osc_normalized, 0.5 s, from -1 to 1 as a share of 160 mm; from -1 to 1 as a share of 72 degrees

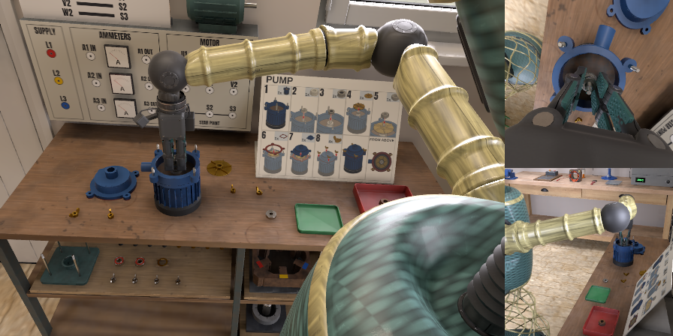R 709 115 138, 0 0 -100, 96 -29 0, 21. Base. Camera -17 257 693, 71 -35 -62, -38 -92 7

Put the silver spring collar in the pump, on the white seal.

[-0.001, 0.001, -0.002, 0.002, -0.001, 0.000, 0.28, 0.000, 0.000, 0.000]
